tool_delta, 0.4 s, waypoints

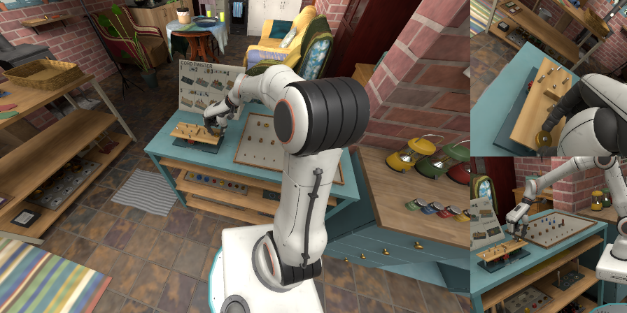R -94 553 594, 0 100 1, -93 0 37, 9, tips 15 46 177, 24 90 178, 9 63 99, -14 58 88, -30 57 79. Base. Head -6 51. Camera 645, 0 78 62, 100 0 0

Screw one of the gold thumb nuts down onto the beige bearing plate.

R499500500500500500507t506495500i498505500m500500500r500500500l500500500 B500500500 E500500
